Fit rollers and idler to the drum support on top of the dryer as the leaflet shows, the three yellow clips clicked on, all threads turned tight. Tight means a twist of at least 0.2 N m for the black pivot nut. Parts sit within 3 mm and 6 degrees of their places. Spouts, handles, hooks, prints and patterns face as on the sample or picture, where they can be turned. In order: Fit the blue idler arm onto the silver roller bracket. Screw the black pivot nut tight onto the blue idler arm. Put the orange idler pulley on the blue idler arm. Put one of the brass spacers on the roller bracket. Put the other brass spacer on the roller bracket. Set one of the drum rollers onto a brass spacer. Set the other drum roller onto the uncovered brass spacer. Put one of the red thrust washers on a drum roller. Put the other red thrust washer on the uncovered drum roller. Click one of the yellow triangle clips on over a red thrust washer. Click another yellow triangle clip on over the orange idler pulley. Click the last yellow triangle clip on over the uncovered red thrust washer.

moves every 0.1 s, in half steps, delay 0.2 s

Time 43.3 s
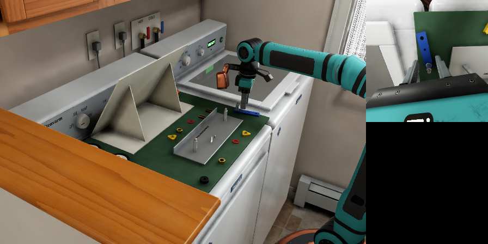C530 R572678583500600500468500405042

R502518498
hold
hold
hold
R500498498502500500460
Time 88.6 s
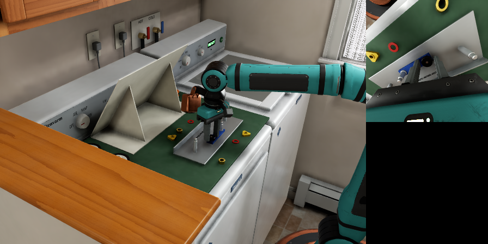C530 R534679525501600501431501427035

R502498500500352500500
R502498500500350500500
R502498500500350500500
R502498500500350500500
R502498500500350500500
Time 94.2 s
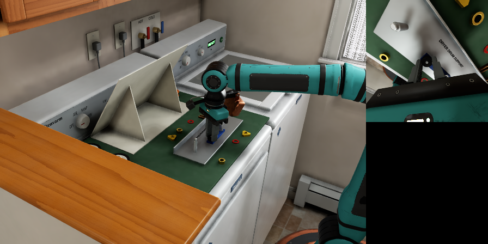C530 R534679525500600500453500588025

hold
hold
R502496500500504500514
hold
hold
R502498498
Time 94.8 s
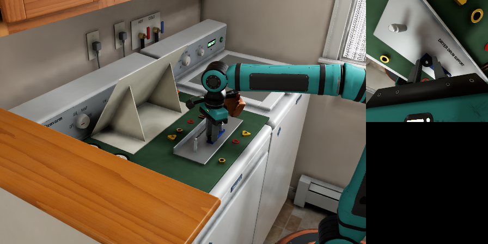C530 R534679525500600500456500590037

R504488503
R505470507
R508454532500498502527
R517444566
R524446602500496500500
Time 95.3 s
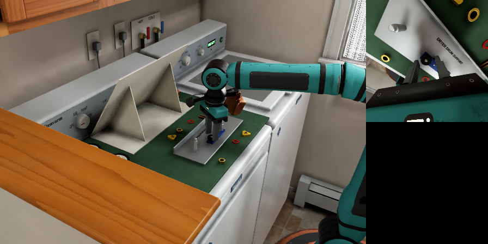C530 R534677526500600500457500590040

R530452629
R531462644500496500500
R532472650500496500500
R531478654502494500500
R531482654502494500500
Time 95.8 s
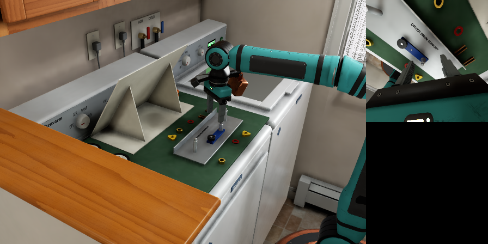C530 R538668547500600499455501589066

R527486655502494500500
R523490656500494502500
R516494657500492502500
R510496658500492502500
R502498659502490502500
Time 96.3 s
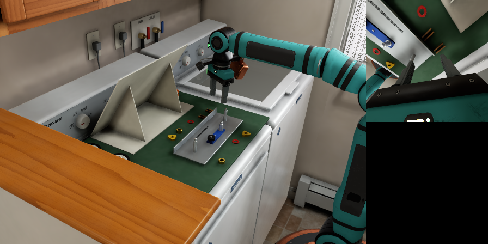C530 R543665577499600499451501587066

R492500657502488502500
R476502654500486502500
R457504649500486502500
R432506632499482504500
R403506609497480506500
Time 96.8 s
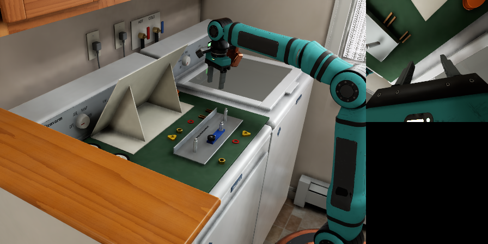C530 R542664607498600498444500583066

R379508574494476509500
R360512534489474514500
R350516498482474521500
R351520469477474524500
R369526458477478524500
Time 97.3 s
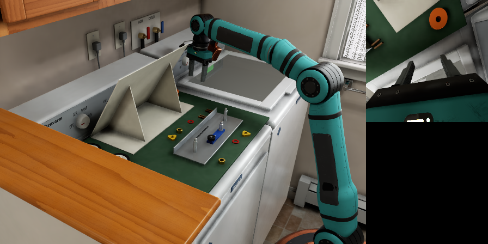C530 R521667625493599493433501574066

R402532460480484519500
R437528468487490514500
R467518480
hold
hold
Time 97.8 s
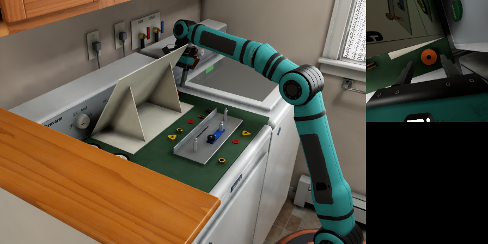C530 R500672619482596479424500565066

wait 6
R501496496
hold
hold
R498510498
R498524500
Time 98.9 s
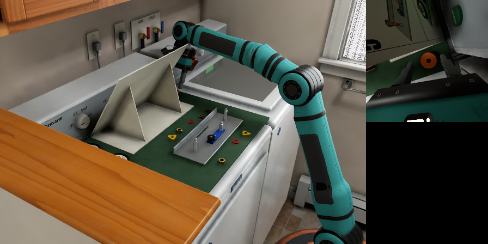C530 R499673618481596478424500565066

R498542500
R500552500
R500550498
R502542498
R502526498
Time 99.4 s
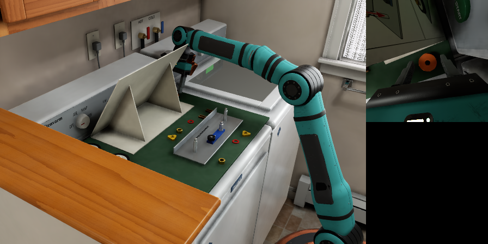C530 R498680619481596478424500565066

hold
R500502498
hold
R500498498500500500460
R500498498500500500460
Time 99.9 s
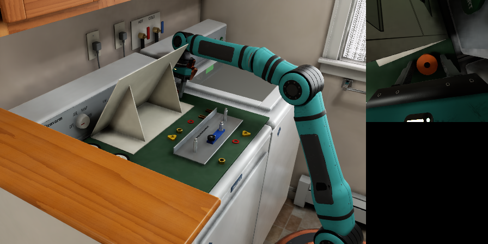C530 R499684619481596478424500565066

R500496498500500500460
R500496498500500500490
R500496498500500500490
R503496496500500500490
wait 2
R500498498
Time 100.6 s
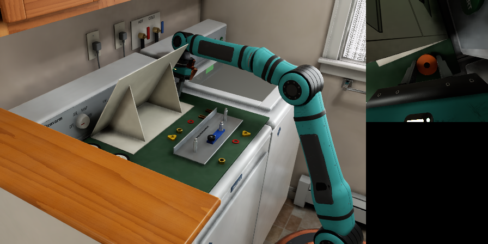C530 R498684619481596478424500565046

hold
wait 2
R504478501500498500500
R513456506502496498500
R538434525510492492500
R567422545519486487500
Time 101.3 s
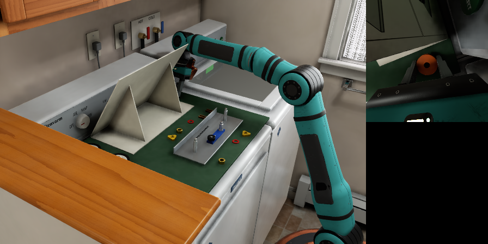C530 R499683619481596478423500564046

R598420556526478482500
R618424558530470481500
R625434539530462481500
R623446514527458485500
R615458480521454487500
